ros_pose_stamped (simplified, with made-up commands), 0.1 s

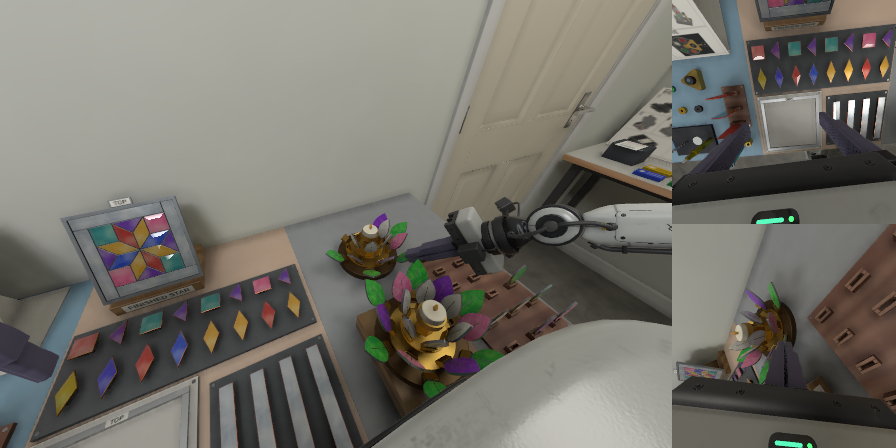R 384 -362 66, 60 37 -71, -60 -37 -71, 2. L 350 270 219, 0 0 -100, 0 -100 0, 128. Base. Camera 145 -37 479, 67 -33 -66, -44 -90 0
right_pose: {position: {x: 0.3836, y: -0.3620, z: 0.0662}, orientation: {x: -0.807, y: 0.451, z: -0.184, w: 0.334}}
right_gripper: {position: 0.0022}
left_pose: {position: {x: 0.3499, y: 0.2697, z: 0.2189}, orientation: {x: 1.000, y: 0.001, z: 0.000, w: 0.000}}
left_gripper: {position: 0.1280}
base: {forward: 0.0000, left: 0.0000, turn_left: 0.000}

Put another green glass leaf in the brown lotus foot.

right_pose: {position: {x: 0.3862, y: -0.3611, z: 0.0632}, orientation: {x: -0.806, y: 0.452, z: -0.187, w: 0.333}}
right_gripper: {position: 0.0002}
left_pose: {position: {x: 0.3502, y: 0.2695, z: 0.2189}, orientation: {x: 1.000, y: 0.001, z: 0.000, w: 0.000}}
